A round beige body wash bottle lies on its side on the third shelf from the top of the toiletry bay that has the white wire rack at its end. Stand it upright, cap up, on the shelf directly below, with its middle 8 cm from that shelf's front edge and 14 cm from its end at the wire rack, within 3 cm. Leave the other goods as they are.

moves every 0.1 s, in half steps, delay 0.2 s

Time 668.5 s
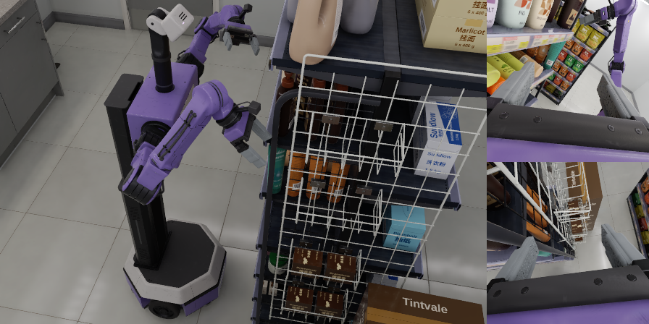C545 R522727490567574490483502402094e437753481 L507734626521507402407469478094e466781740

hold
R489506506 L500500494502500505500
R472516515 L500498483505498515500
R451528530 L501496470509496525500
R435540547499500497500 L501494460512492535500
R433552570 L503494451515490543500
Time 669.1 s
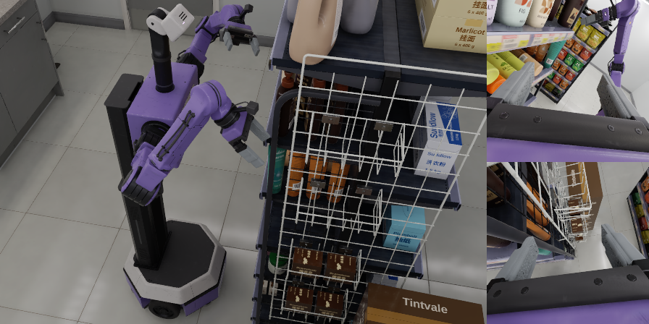C545 R520728491567574490483502402094e436754481 L508734625521509403409466477094e467780740

R440558590499500497500 L502494447517488548500
R455560609498500499500 L504494443519486553500
R474560621498500499500 L506494442519482553500
R495558630 L505494439520480556500
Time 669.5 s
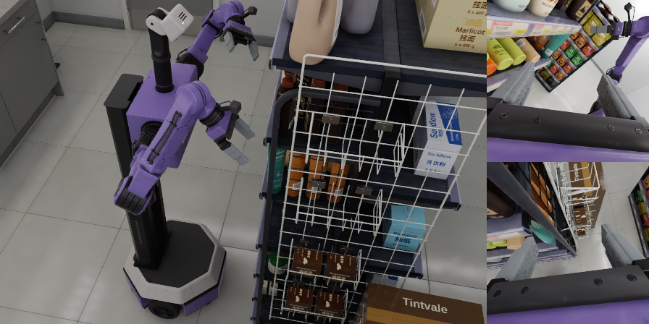C545 R510736502568572489482502402094e430761478 L508733617522522405420448470094e475770737

R509554631 L505492439519478555500
R522550632500498500500 L503492439519476553500
R533548632501498498500 L504492443519474549500
R539542628499498497500 L504494448519474544500
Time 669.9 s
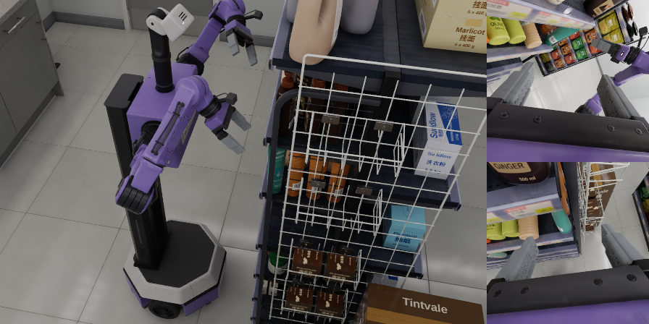C545 R509745522568572488482500402094e431760478 L509732608522539411443431456094e483756729

R542538621 L502494453516476541500
R541532607e576452537 L502494458514478536500
R540526594 L502494464511480531500
R535520579 L502496468510482523500
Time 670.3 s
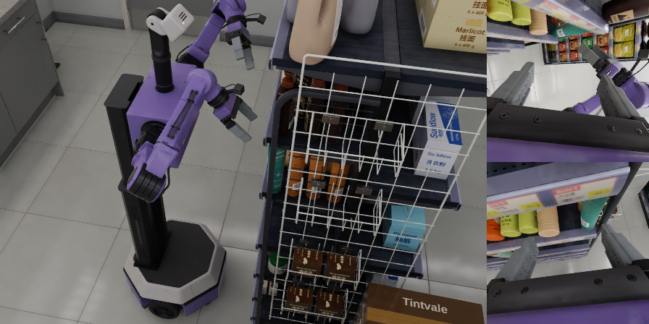C545 R515751542569571487482500402094e440752482 L509731599522554419468425442094e487743718

R530516564 L501496472509484521500
R521512545501500498500 L499496480507488514500
hold
hold
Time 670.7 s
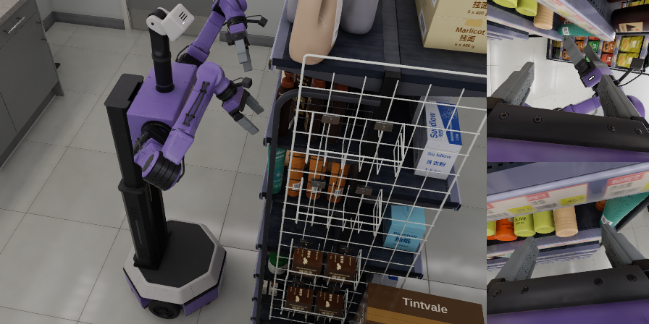C545 R521755555569571487482500402094e452745489 L509730594521562425486426435094e488734709

hold
R501500503
L500500500
L500502500
R500508500e498508499 L500508500e502510501
R500520500e498522499 L500520500e502524501
